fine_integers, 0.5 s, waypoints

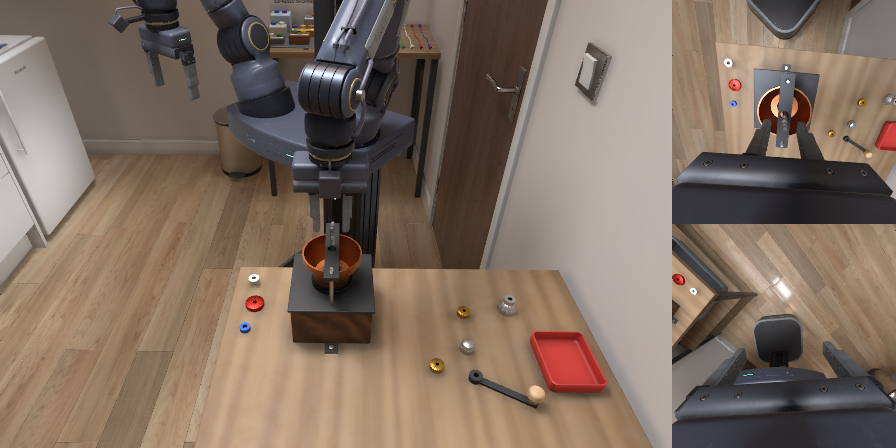R 367 -88 1129, 0 0 -100, 0 -100 0, 110. L 449 400 1040, 0 0 -100, -60 80 1, 37. Base. Camera 924 778 1500, -63 -49 -61, -61 79 0
36728,-8753,112869,-31405,15,8,11000,44877,39971,104016,9966,-29771,-76,3668,0,0,0

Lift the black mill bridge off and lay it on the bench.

36742,-8713,112862,-31404,13,9,11000,44844,40035,99132,9999,-29745,-45,1468,3,3,-5
